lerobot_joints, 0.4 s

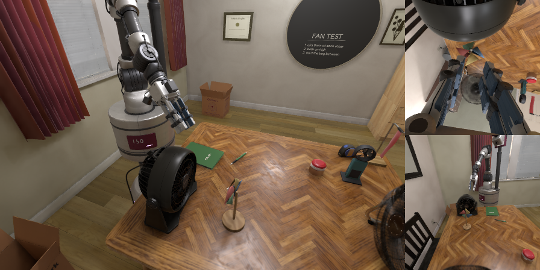R joints -19 2 133 -106 -13 80, 460 204 1096, 54 41 -74, -71 68 -14, 32. Torso joints 56. Camera 1042 167 1421, -83 14 -54, 18 98 -1
{"j1.pos": -18.7, "j2.pos": 2.5, "j3.pos": 132.9, "j4.pos": -105.7, "j5.pos": -12.9, "j6.pos": 80.1, "grip.pos": 27, "t1.pos": 55.7}

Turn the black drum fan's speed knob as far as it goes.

{"j1.pos": 3.8, "j2.pos": 1.8, "j3.pos": 135.0, "j4.pos": -109.0, "j5.pos": -32.9, "j6.pos": 61.6, "grip.pos": 27, "t1.pos": 55.7}
